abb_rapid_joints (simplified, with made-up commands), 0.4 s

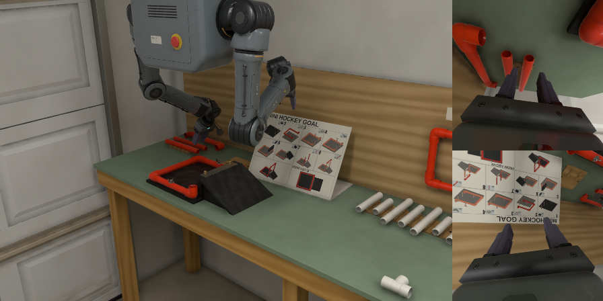R joints -9 -2 -10 127 -43 -83 30, 429 -86 357, 52 22 -83, -39 92 0, 64. L joints 14 24 -27 59 7 -72 101, 466 456 82, 3 52 -85, -100 5 0, 41. Torso joints 769. Base. Camera -1080 -1159 873, 69 64 -36, 67 -74 -4
T_ROB_R: MoveAbsJ [-8.7,-1.7,-10.2,126.6,-43.0,-83.2,30.1], v10, fine, tool0;
T_ROB_R: g_MoveTo 64.1;
T_ROB_L: MoveAbsJ [13.9,24.3,-26.5,59.1,6.7,-71.6,101.1], v10, fine, tool0;
T_ROB_L: g_MoveTo 41.2;
Set_torso [769.1];
Set_base [0.0,0.0,0.0];

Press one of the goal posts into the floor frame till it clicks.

T_ROB_L: MoveAbsJ [20.4,20.7,-27.1,39.5,5.9,-58.9,100.7], v200, fine, tool0;
